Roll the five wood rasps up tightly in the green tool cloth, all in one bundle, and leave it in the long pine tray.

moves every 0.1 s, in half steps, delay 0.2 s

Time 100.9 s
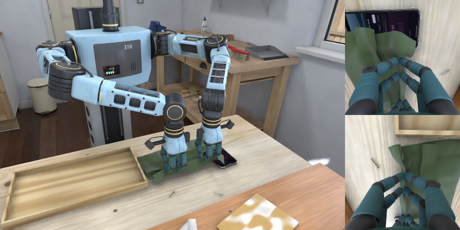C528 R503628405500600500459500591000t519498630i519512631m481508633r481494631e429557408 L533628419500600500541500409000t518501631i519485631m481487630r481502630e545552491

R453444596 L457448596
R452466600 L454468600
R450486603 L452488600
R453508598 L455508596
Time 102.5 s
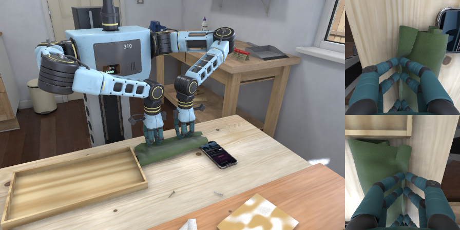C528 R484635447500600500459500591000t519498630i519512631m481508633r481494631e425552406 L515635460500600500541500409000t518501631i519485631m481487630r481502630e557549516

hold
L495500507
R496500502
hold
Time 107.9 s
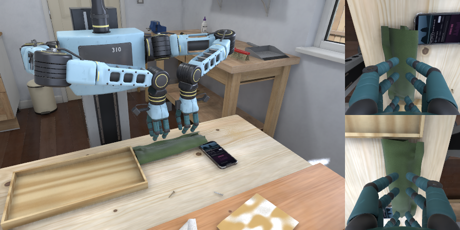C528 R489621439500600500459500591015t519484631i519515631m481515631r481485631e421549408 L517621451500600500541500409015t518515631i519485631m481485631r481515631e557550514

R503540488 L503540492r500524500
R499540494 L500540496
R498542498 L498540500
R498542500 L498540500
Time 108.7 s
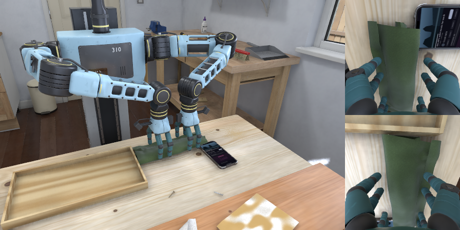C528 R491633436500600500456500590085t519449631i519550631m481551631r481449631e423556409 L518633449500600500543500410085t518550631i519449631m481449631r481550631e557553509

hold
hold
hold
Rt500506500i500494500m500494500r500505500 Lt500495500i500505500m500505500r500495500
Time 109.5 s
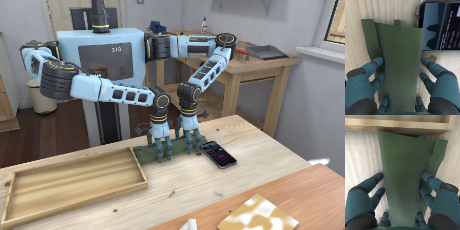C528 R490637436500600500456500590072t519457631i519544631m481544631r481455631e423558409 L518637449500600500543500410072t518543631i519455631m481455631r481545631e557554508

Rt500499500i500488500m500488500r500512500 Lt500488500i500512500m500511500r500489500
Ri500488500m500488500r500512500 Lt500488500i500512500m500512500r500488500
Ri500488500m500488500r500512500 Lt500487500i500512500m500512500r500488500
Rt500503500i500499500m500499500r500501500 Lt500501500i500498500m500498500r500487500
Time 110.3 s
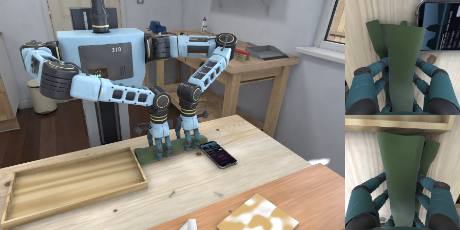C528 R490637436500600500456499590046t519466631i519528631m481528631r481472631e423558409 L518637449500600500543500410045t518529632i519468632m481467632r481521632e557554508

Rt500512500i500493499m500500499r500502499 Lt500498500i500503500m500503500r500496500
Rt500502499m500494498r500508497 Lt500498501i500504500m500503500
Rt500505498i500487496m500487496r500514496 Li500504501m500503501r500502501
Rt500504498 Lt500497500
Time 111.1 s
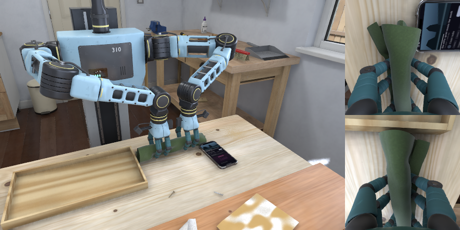C528 R490637436500600500457500590018t519480630i519514630m481515630r481481631e423558409 L518637449500600500543500410022t518518631i519480632m481480631r481521631e557554508

Lt500495498m500506498r500491498
hold
hold
hold
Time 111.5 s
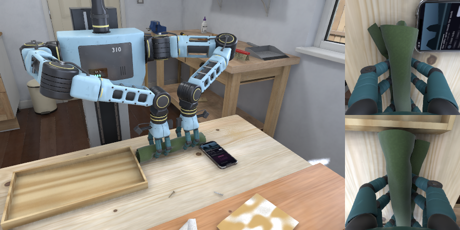C528 R490637436500600500457500590018t519480630i519514630m481515630r481481631e423558409 L518637449500600500543500410017t518516630i519483631m481484630r481518631e557554508

Ri500495499m500495499r500509498
hold
hold
Rt500502500i500494498m500494498
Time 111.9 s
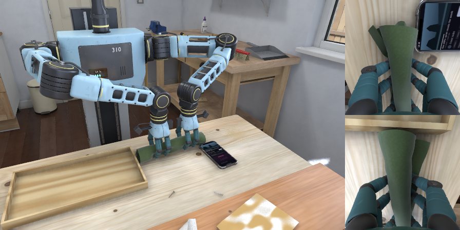C528 R490637436500600500457500590018t519480630i519514630m481515630r481482631e423557409 L518637449500600500543500410014t518515630i519484630m481485630r481517631e557554508

R498496500r500510497 L498494500t500500501i500501500m500501500r500498499
R498488500 L498488500t500498500i500504499m500504499r500494498
R498482500 L498480500
R498476502 L496476500t500497499i500506499m500505499
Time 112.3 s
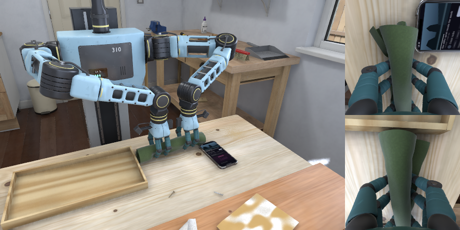C528 R490637436500600500457500590017t519480630i519514631m481515631r481482632e423557409 L518637449500600500543500410014t518515630i519484630m481485630r481517631e557554508

R498462502 L496462502r500493498
R498442502i500494498 L496444500
R498426500t500502500i500495499m500494499r500507498 L498426500m500504499e498478514
R498416500 L498416500t500499500i500503499m500502500r500496499e498472516
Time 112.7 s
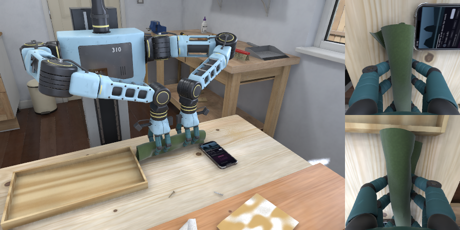C528 R491633436500600500457500590014t519482630i519512630m481513630r481486630e423556409 L518633449500600500544500410011t518513630i519486630m481487630r481515630e557553509

R498428500i500496499 L498426500i500501500m500500501r500498500e500478516
R498450500i500495498r500506498 L496450502t500501500
Rt500502499m500494498r500507498 Lm500499500
Lt500501501r500498500
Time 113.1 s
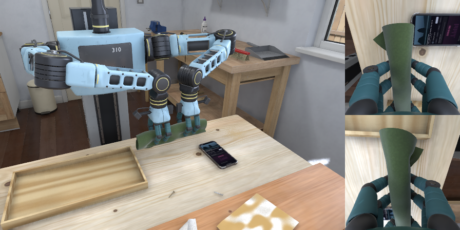C528 R491621436500600500457500590012t519483630i519510630m481512631r481487630e421550408 L518621449500600500543499410010t518513630i519487630m481488630r481515630e557550512

Li500501500m500499500
R496498502t500501500 Lr500498500
hold
hold
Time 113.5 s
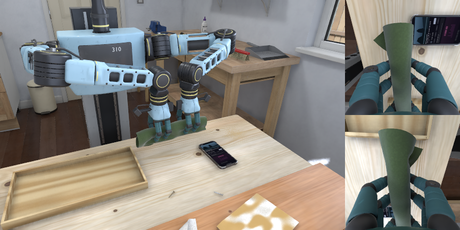C528 R491619436500600500456500590011t519483630i519510630m481512631r481487631e421549408 L518619449500600500543500410012t518514631i519486631m481487630r481515631e557549512

Lt500499500
Ri500495499
R485498490 L485498490
R458496469 L458496467
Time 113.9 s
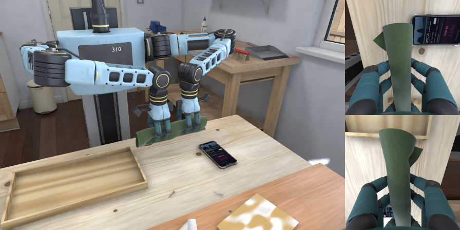C528 R491619436500600500456500590011t519483630i519510630m481512631r481486631e421549408 L518619449500600500543500410012t518514631i519486631m481486631r481515631e557549512

R431494446t500502500 L431494446500502500500
R413494430500502500500 L413494430
R404494425 L406494423e464472369
R405492427500502500500t500501500i500496499m500495499 L404494425
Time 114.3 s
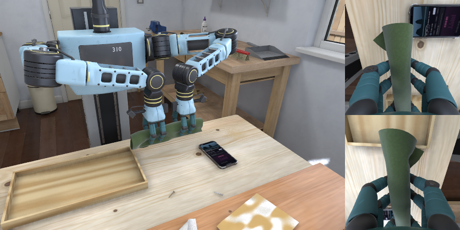C528 R484619431500600500457500590010t519483630i519510630m481512631r481486631e416548405 L512619444501600500543500410012t518513631i519486631m481486631r481515631e557547505

R405492427i500497499m500496499r500506499 L404494425498502500500
R405492427500502500500t500498500i500501500m500499500r500503500 L402492425
R402494425 L402494423498504502500
R402494425500502502500 L402494423
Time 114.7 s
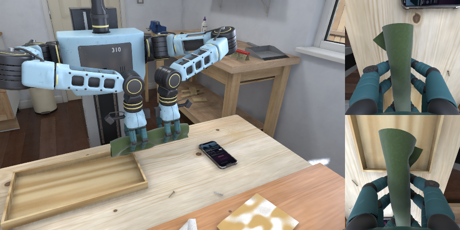C528 R470618419501600500458500591010t519483631i519510631m481512631r481486631e400546398 L497618432501600501542500409012t518513631i519486631m481486631r481515631e551544485

R402494425500502502500i500499500 L404492423
R405494427t500502500i500497499m500496499r500505498 L404494425498502500500
R405494427500502502500t500503500i500495499m500494499r500507498e402496508 L404492425498502500500e414502418
R405492427m500494498 L404494425e408502424
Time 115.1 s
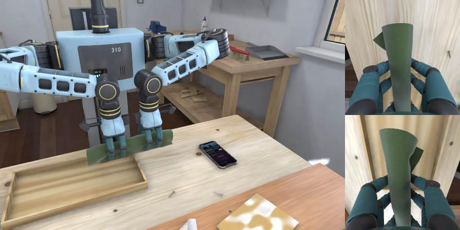C528 R455617407501600500459500591013t519482630i519511631m481513631r481486632e383546396 L482617419500600501541501409012t518513631i519486631m481486631r481515631e540543468

R405492427t500501500i500497499m500496499r500506498 L404492423498502500500
R407492427498502500500 L406494423
R407494427r500505498 L406494423
R407494427498502500500i500498499m500497499 L406494425496504502500
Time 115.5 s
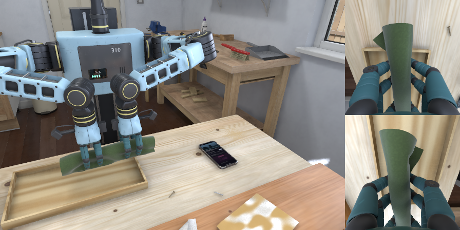C528 R440616395500600501459499591011t519483631i519510631m481513631r481486632e367546397 L467617407501600501540501409012t518513631i519486631m481486631r481515631e526544456

R411504432498502502500 L413502430
R425522443 L426522440
R445542460500502502500t500499500i500498500r500504499 L445542460
R466554484 L466556482
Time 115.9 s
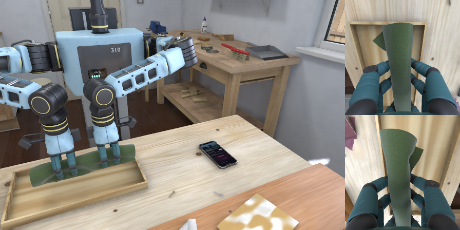C528 R425616383501600500460500592011t519483631i519511631m481513632r481486632e353548401 L453616395500600501539501408012t518513631i519486631m481486631r481515631e509547447

R481558506m500498499 L482558504
R487552524e492512503 L488552522
R488544532 L488544532
R486536536498500500500 L486538536
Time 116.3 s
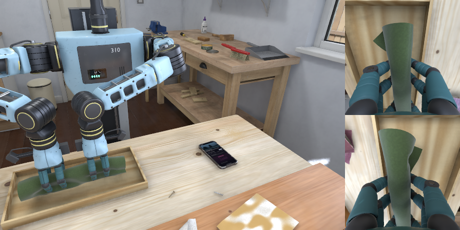C528 R419625380500600501461499592012t519482631i519511631m481513631r481486632e349551403 L447625392500600501539501408012t518513631i519486631m481486631r481515631e500552444

R486530536 L486532536m500501500
R486524536 L488526536
R488520534 L490520533
R490516533 L490518533
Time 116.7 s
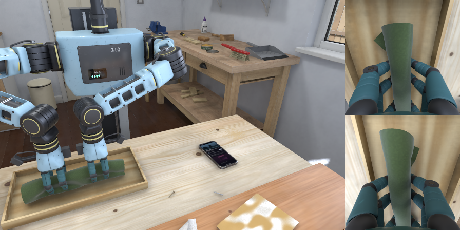C528 R417631385500600500461500592012t519482631i519511632m481513631r481486632e347553404 L444631397500600500539500408012t518513631i519486631m481487631r481515631e501554444

R491514527 L491514527
R492510519 L494508519
hold
Rt500501500
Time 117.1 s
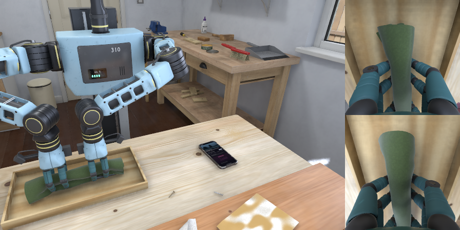C528 R415633390500600500461500592014t519482631i519512632m481514632r481485632e345554405 L443634402500600500539500408012t518513631i519485631m481486631r481515631e502555444

hold
hold
hold
R500500502t500501500i500497499m500497499r500505499 L500498502i500501500m500499500
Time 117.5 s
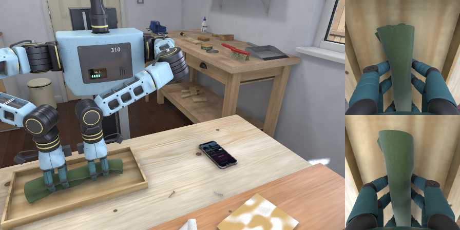C528 R415634390500600500461500592015t519482631i519513632m481514632r481484632e344554406 L443634402500600500539500408012t518513631i519485631m481486631r481515631e502555444

R500498502t500499500i500502499m500501500r500501499 L500496502t500503500i500498500m500497500r500501500
Rt500497500i500507499m500506500r500496499 Lt500507500i500494500m500493500r500505500
Ri500509499m500507500r500494499 Lt500508500i500493500m500492500r500506500
Rt500497500m500507499r500494499 Li500494500m500494500r500506499
Rm500505499 Lt500503500r500504499
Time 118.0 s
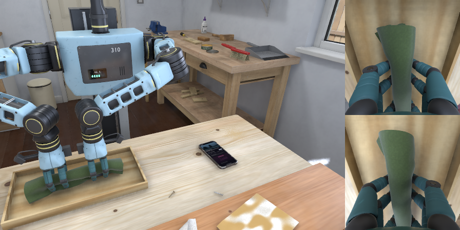C528 R415634390500600500461500592018t519481631i519515632m481516632r481483632e344554406 L442634402500600500539500408016t518516631i519484631m481484631r481517632e502555444

Rm500502499r500499499
Lr500501500
Rm500499500 Lr500499500
hold
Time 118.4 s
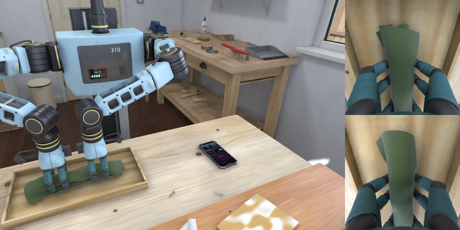C528 R415634390500600500461500592028t519478631i519522631m481523631r481477631e344554405 L442634402500600500539500408028t518522631i519478631m481478631r481523631e502555444

R502498504 L502498504r500499500
hold
hold
hold
